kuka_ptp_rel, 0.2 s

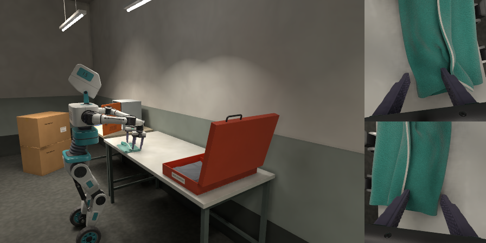R joints 84 27 -100 81 -82 75 -34, 484 -100 827, -13 14 -98, 99 -6 -14, 68. L joints 84 23 -100 75 -80 77 -44, 497 94 826, -15 -13 -98, -99 6 14, 68. Torso joints 356. Base. Camera -321 -2170 1512, 53 83 -19, 84 -54 1

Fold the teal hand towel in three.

R: PTP_REL {A1 -0.07, A2 0.22, A3 -0.10, A4 0.78, A5 -0.23, A6 -0.21, A7 0.57}
L: PTP_REL {A1 0.02, A2 0.46, A3 -0.06, A4 0.93, A5 -0.14, A6 -0.16, A7 0.47}
